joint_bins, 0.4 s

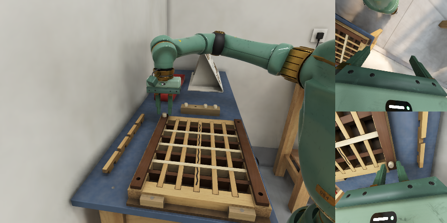R joints 121 58 -103 98 -117 109 -67, 540 -336 57, -1 0 -100, 94 -33 -1, 29. L joints 130 52 -71 127 -107 140 -149, 357 207 221, 0 0 -100, 0 100 0, 110. Torso joints 194. Base. Camera 644 323 361, -16 -89 -42, -98 17 0

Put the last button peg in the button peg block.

124 128 128 128 128 124 130 66 128 128 128 128 128 128 128 255 128 128 128 128
